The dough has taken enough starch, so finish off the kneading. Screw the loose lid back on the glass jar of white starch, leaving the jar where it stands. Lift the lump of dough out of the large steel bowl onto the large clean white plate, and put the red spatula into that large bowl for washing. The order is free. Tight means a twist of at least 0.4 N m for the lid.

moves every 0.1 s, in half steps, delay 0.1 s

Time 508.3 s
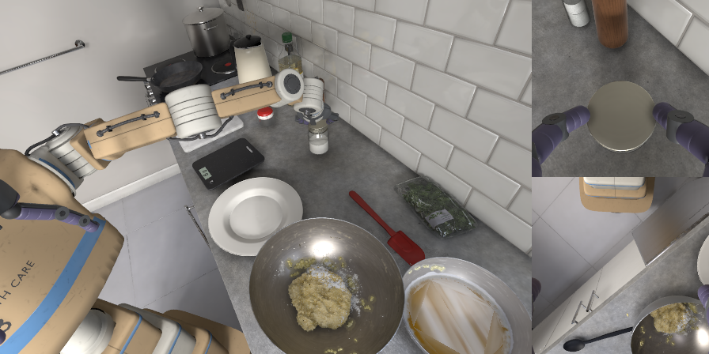C545 R420571290500600500533500594126t500426646i500574647e373524251 L519633436513576563598500480044t500531645i500470646e452571371

L496504499t500476492i500535486
L496508497t500475491i500536485
L496514497500506502500t500475491i500537484
L496518497500516502500t500474491i500538484
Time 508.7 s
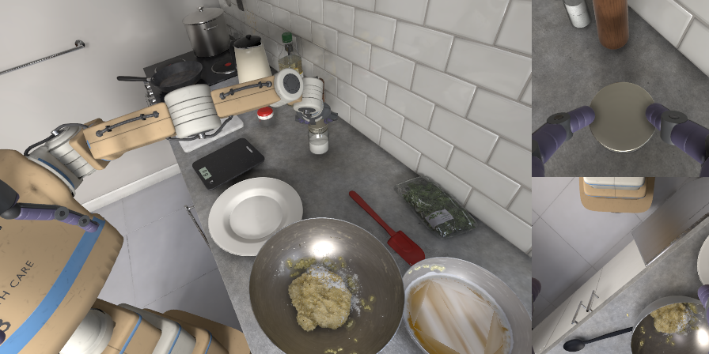C545 R420571290500600500533500594126t500426646i500574647e373524251 L518633436514576563598499480041t500529645i500471646e452571371

L494522499498532502500
L492522498498548502500e496486460
L492522498497556504500e496486473
L492522500497558504500
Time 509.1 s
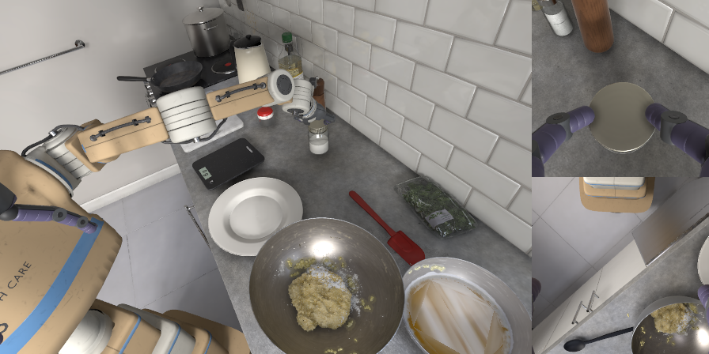C545 R420571290500600500533500594126t500426646i500574647e374524251 L518633436530575558589499455041t500529645i500471646e450567363

L492522500497560504500
L494522501497560504500
L494522501497560504500
L494522501497560504500
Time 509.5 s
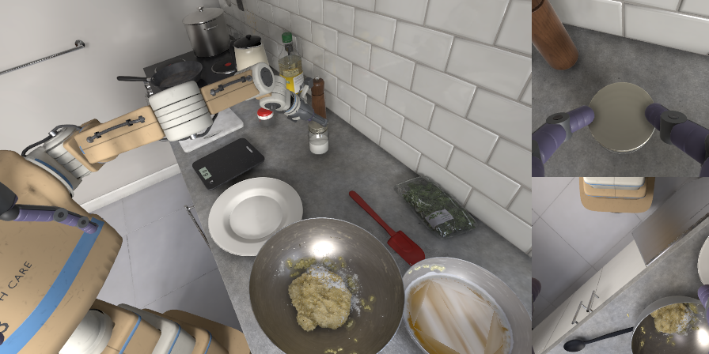C545 R420571290500600500533500594126t500426646i500574647e374524251 L518633436550575543566500424041t500528645i500470646e450565364

L494522501497560505500
L494522501497558505500
L496522501497560504500e489514594
L496522501499560504500
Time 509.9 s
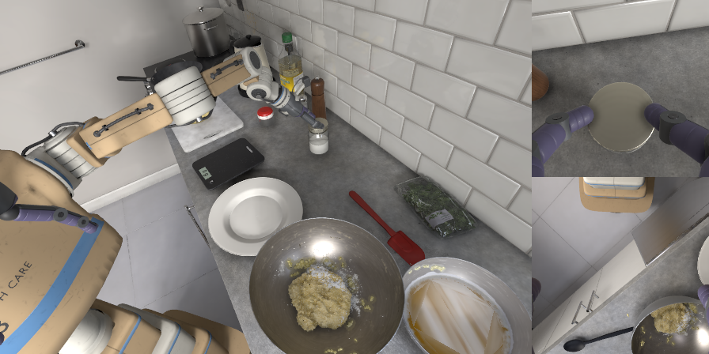C545 R420571290500600500533500594126t500426646i500574647e374524251 L518633437564576515522501402041t500528645i500470646e449565384

L496522501499554504500
L496522501497544504500
L496516499499530504500
L494506499499514504500
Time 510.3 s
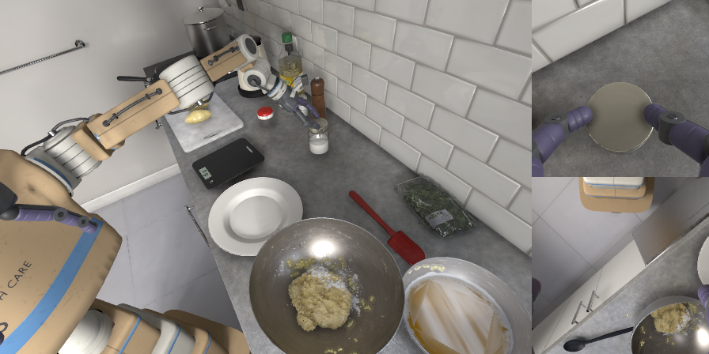C545 R420571290500600500533500594126t500426646i500574647e374524251 L518633437565576492487501401041t500527644i500469646e444569401

L495500497
hold
hold
L495496497t500477491
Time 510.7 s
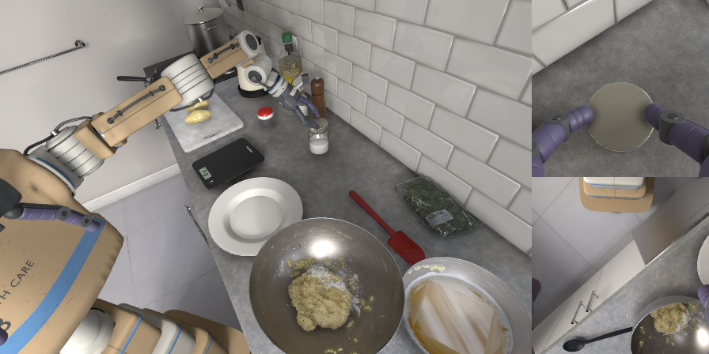C545 R420571290500600500533500594126t500426646i500574647e374524251 L518633437564577490484500401041t500527645i500470646e443568402

L495492497t500485495i500529490
L495490497t500503500i500506498
L495486495500496500500t500515501i500488500
L497484495500480498500t500517501i500484500
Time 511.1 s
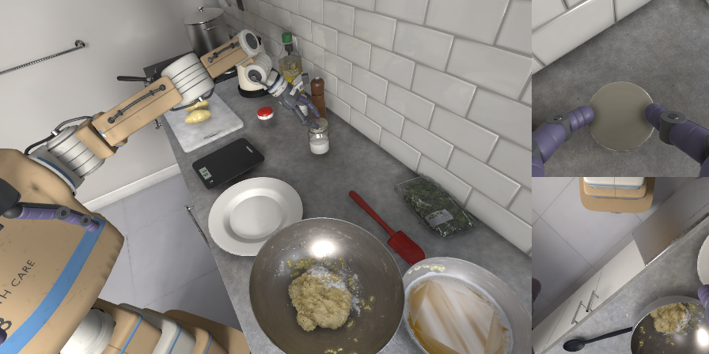C545 R420571290500600500533500594126t500426646i500574647e373524251 L518633437563577489483500401041t500528645i500471646e443568402

L497484495500462498500t500515501i500482501
L497488493500446500500t500506500i500491500
L497492493500434500500t500501500i500498500
L497496493502426500500e515492391
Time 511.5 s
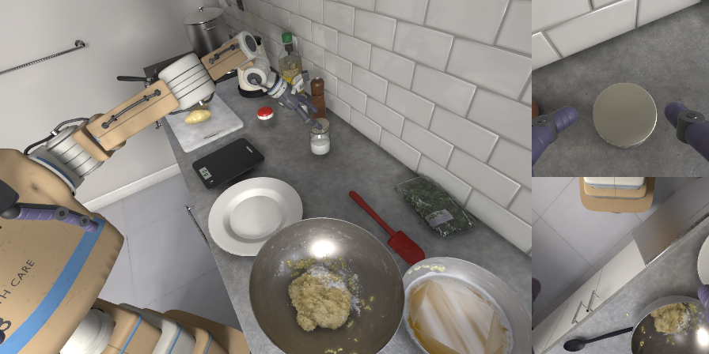C545 R420571290500600500533500594126t500426646i500574647e373524251 L518630437564576510516499401073t500545646i500455646e449563381

L500498492502420502500
L500496492502414502500
L502496492502416500500
L503496495502422498500
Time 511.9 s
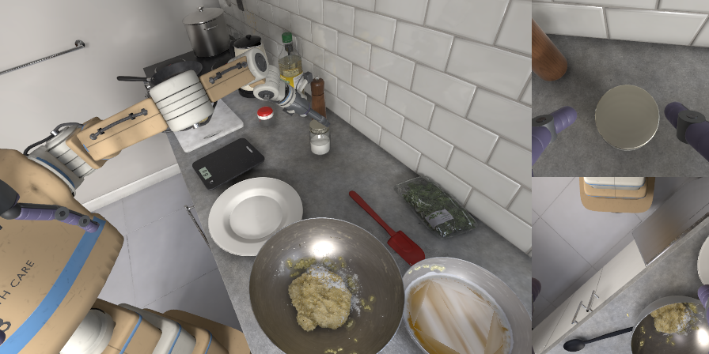C545 R420571290500600500533500594126t500426646i500574647e373524251 L518630436546577544569500427072t500545646i500456646e450564363

L503500495502430500500
L503504496502438500500
L501508496502450500500
L496510497500472500500
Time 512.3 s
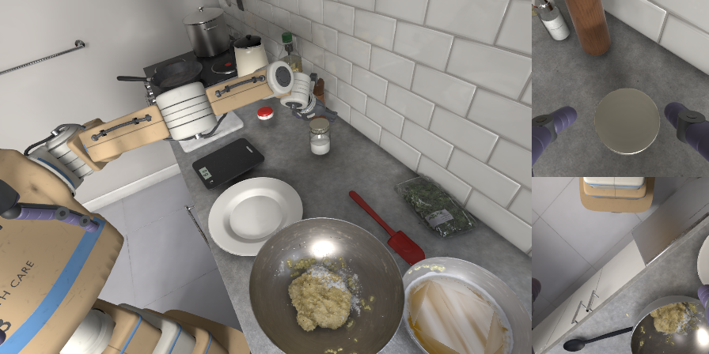C545 R420571290500600500533500594126t500426646i500574647e373524251 L519631436520577561595500469072t500545646i500456646e451569370

L494510499
hold
hold
hold
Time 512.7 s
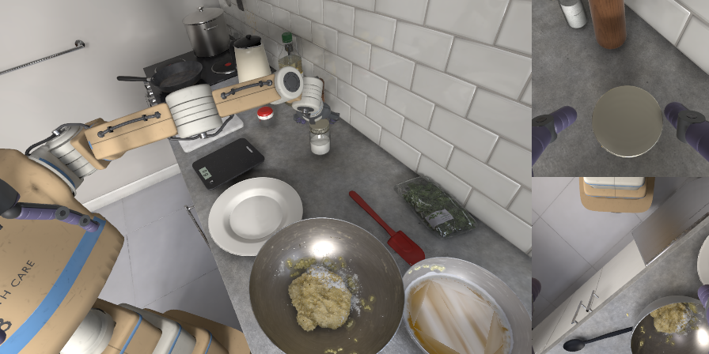C545 R420571290500600500533500594126t500426646i500574647e373524251 L519634436515577562597500477072t500545646i500456646e452571371

hold
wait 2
L494498499
hold
L496496499
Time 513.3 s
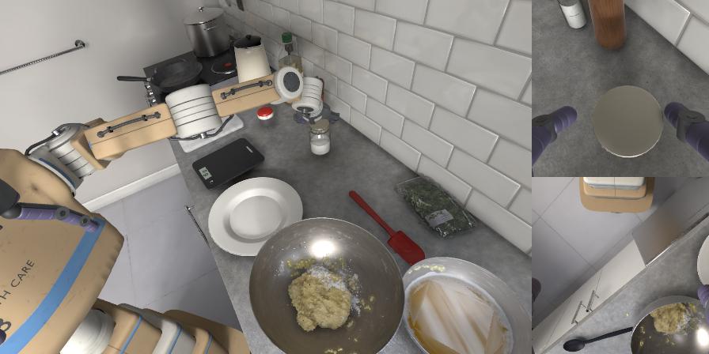C545 R420571290500600500533500594126t500426646i500574647e373524251 L519634436515577562597500477072t500545646i500456646e452571371

hold
hold
L498496491
L501496488
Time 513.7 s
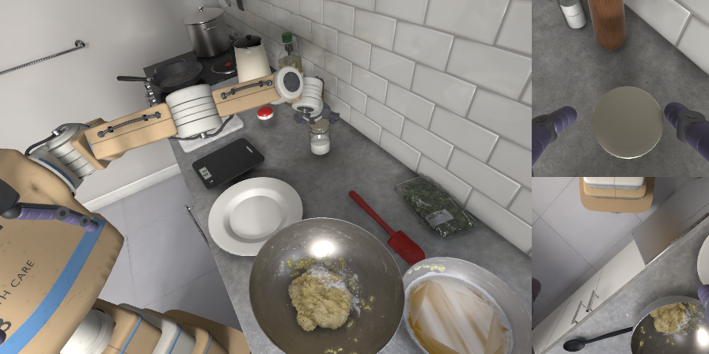C545 R420571290500600500533500594126t500426646i500574647e373524251 L519634436515577562597500477072t500545646i500456646e452571371

L500496490
hold
hold
hold
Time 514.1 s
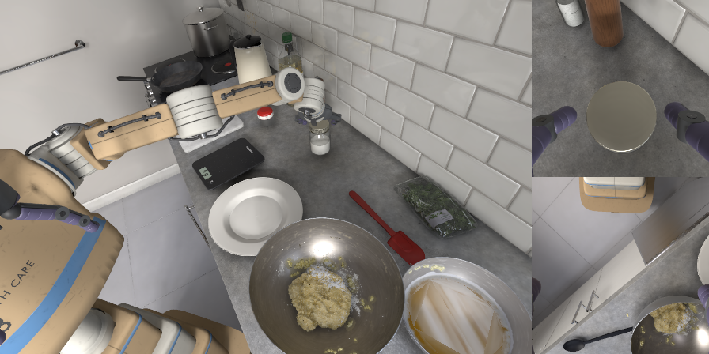C545 R420571290500600500533500594126t500426646i500574647e373524251 L520634435515577562597500477072t500545646i500456646e452571371

Lt500495500i500505500
hold
Lt500495500i500505500
Lt500495500i500505500
Lt500495500i500505500
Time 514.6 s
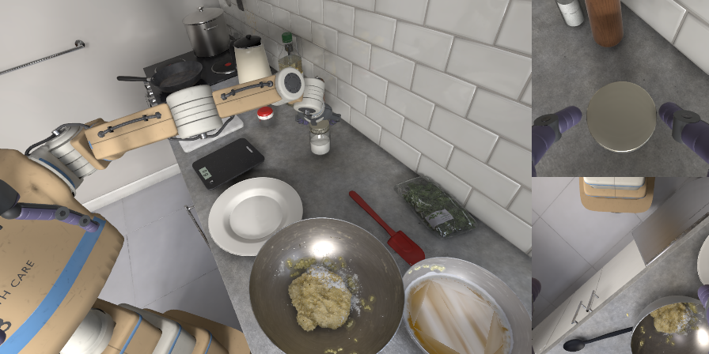C545 R420571290500600500533500594126t500426646i500574647e373524251 L520634435515577562597500477061t500539646i500461646e452571371

Lt500495500i500505500
Lt500500501i500505500
Lt500501500i500505500
Lt500495499i500506499
Lt500492499i500507499
L496500497t500492499i500507499
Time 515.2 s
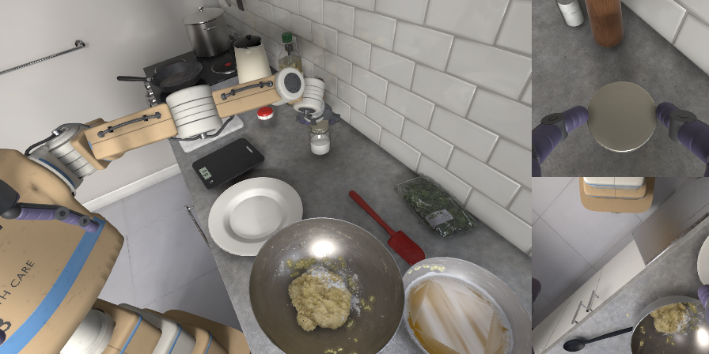C545 R420571290500600500533500594126t500426646i500574647e373524251 L520634435515577562597500477052t500536646i500467646e452571371

L494504499t500493499i500507499
L494510499500506500500i500508499
L494514499500514500500
L492514500500528500500
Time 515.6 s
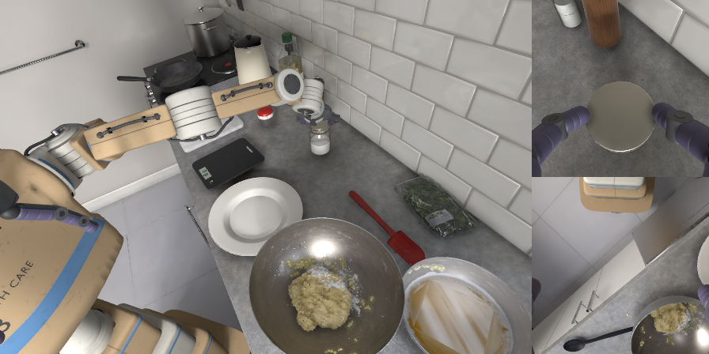C545 R420571290500600500533500594126t500426646i500574647e373524251 L520634435517576562597500474051t500534646i500467646e452572371

L492514500500542502500
L491514502498550502500e496494469
L491514502498554502500e496492481
L491514502498554502500
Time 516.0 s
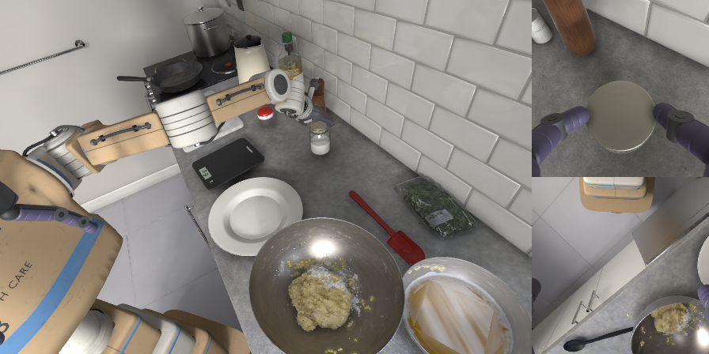C545 R420571290500600500533500594126t500426646i500574647e374524251 L519634435538576553581500441052t500535646i500466646e451569362

L491514502498554502500
L493514505498554502500
L493514505498554502500
L493514505498550502500
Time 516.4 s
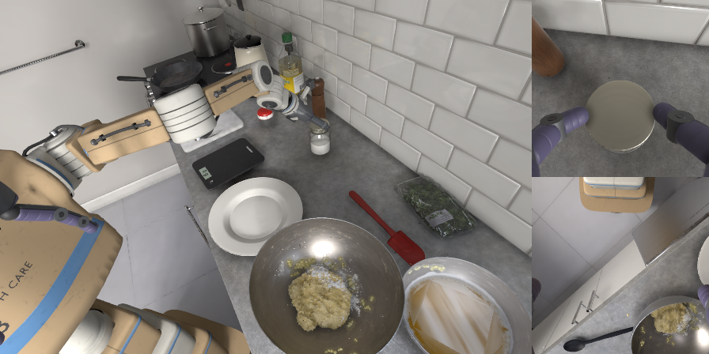C545 R420571290500600500533500594126t500426646i500574647e374524251 L519634435554576537556501417052t500535646i500466645e451568365

L495514503498548502500
L495514503496534501500
L496512501496516501500
L500506500498506500500i500512499
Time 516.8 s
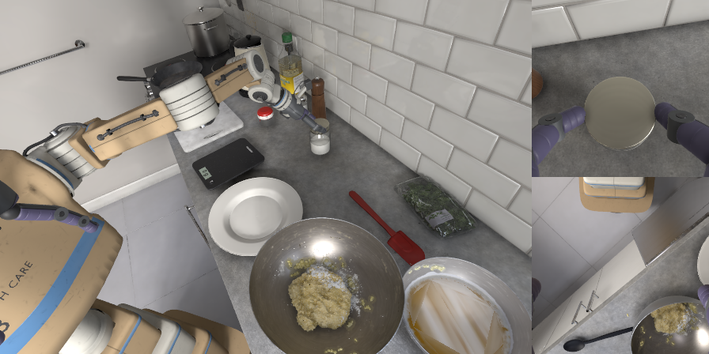C545 R420571290500600500533500594126t500426646i500574647e374524251 L519636436561576520530501405055t500536646i500464646e451568375

Lt500491499i500514498
hold
Lt500490499i500517498
R496498499 L496500499t500495499i500509499
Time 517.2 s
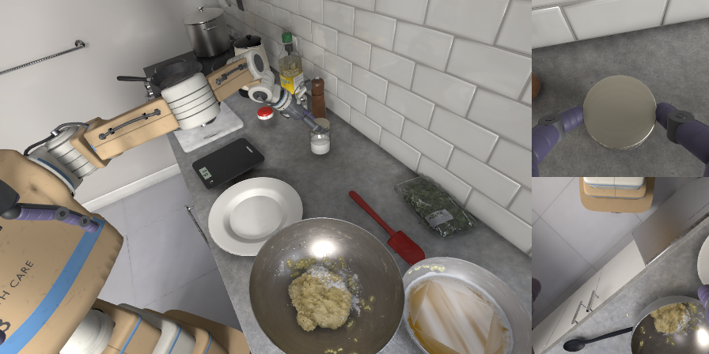C545 R420571290500600500533500594126t500426646i500574647e374524251 L519636436562576519529500404054t500535646i500464646e451568376

L496496499t500501500i500500501
L496494499t500502500i500498500
Lt500504500i500496500
L496494499500496500500t500508500i500492500
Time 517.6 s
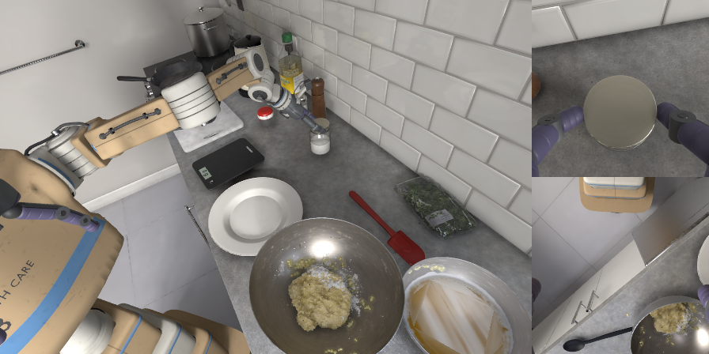C545 R420571290500600500533500594126t500426646i500574647e373524251 L519636436562577518528500404059t500538646i500462646e451568376

L498490500500492500500t500508500i500492500
L498488498500480500500t500505500i500496500
L499488496500462500500t500501500e500494459
L501488494502446500500e501500447
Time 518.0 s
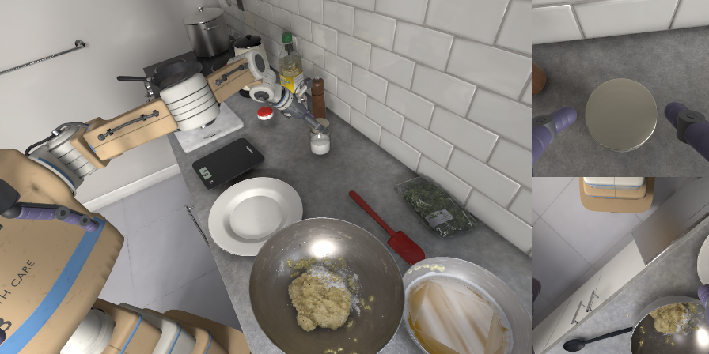C545 R420571290500600500533500594126t500426646i500574647e373524251 L519635436559577525539500408072t500545646i500455647e451567374

L501492494502434500500e499506447
L501496494502434498500
L501496496502444498500
L499496496502462500500
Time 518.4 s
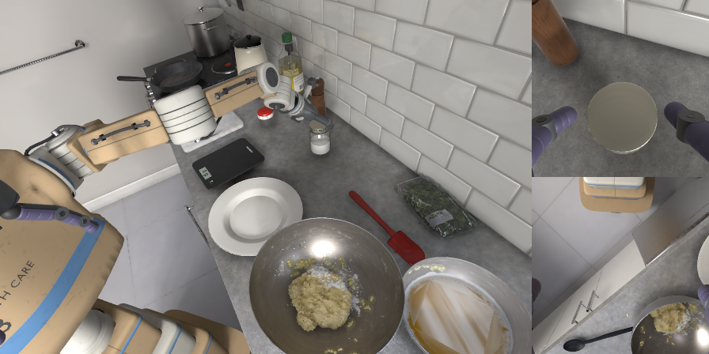C545 R420571290500600500533500594126t500426646i500574647e373524251 L519634436540576551579500439072t500545646i500456646e451568363

L496496497500482500500
hold
hold
hold
hold
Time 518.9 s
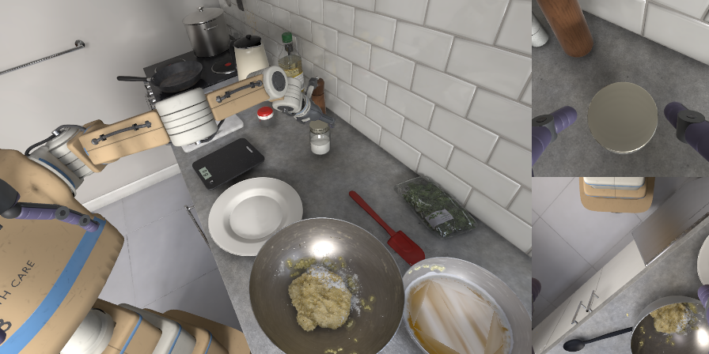C545 R420571290500600500533500594126t500426646i500574647e373524251 L519634435535577554584500445072t500545646i500456646e451568363

hold
L498498500
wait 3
Lt500495500i500505500
hold
Lt500495500i500505500
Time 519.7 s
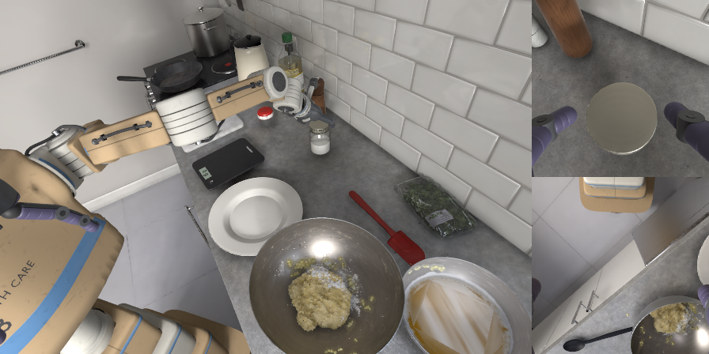C545 R420571290500600500533500594126t500426646i500574647e373524251 L520634436535577554584500445068t500542646i500458646e451568363

Lt500495500i500505500
Lt500495500i500505500
Lt500495500i500505500
Lt500501500i500505500
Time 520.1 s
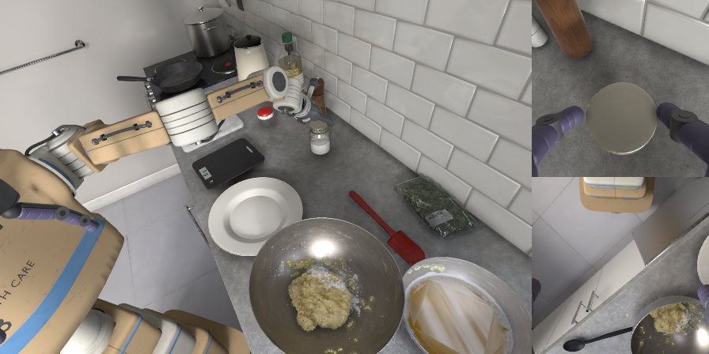C545 R420571290500600500533500594126t500426646i500574647e373524251 L520634436535577554584500445057t500537646i500463646e451568363

Lt500499500i500501500
Lt500489498i500515497
Lt500476494i500530491
Lt500469490i500541484
Lt500474492i500535487
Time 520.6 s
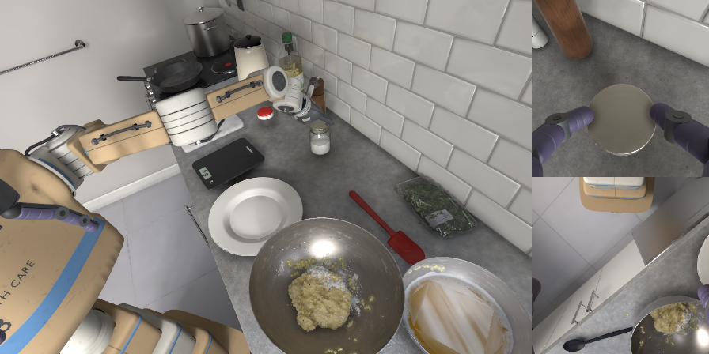C545 R420571290500600500533500594126t500426646i500574647e373524251 L519633436536576554584500445041t500530645i500472645e451568363

Lt500476492i500534487
Lt500475492i500535486
Lt500475491i500537484
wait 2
L496506497
L496512497
